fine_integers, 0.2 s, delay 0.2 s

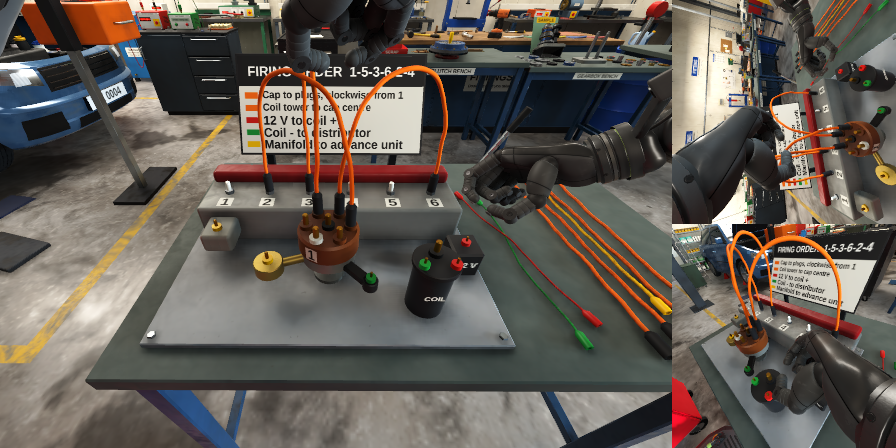R 488 -200 204, -30 63 -72, 90 43 0, 7, tips 18 31 107, 18 63 108, 6 43 74, -10 40 66, -22 39 60. L 463 6 389, 54 31 -78, -51 86 -1, 8, tips 18 -31 107, 18 -64 108, 6 -43 75, -10 -40 66, -21 -39 59. Base. Head 0 30. Camera 171 3 445, 77 0 -64, 0 -100 0
48838,-20007,20362,-13049,-20637,-5268,688,1765,3122,10670,1796,6303,10804,645,4317,7417,-991,4017,6633,-2165,3886,5987,46333,559,38913,-6548,23979,2162,793,1795,-3057,10664,1775,-6360,10779,617,-4341,7470,-974,-3988,6584,-2140,-3874,5917,0,0,0,-12,5228

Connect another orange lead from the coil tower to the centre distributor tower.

48864,-20215,20321,-13029,-20616,-5300,678,1751,3142,10617,1777,6239,10744,562,4325,7383,-993,4021,6659,-2144,3927,5957,46362,305,38889,-6543,23977,2187,804,1797,-3050,10665,1774,-6324,10773,607,-4358,7448,-978,-3979,6584,-2116,-3876,5919,3125,-6929,-778,-36,5248
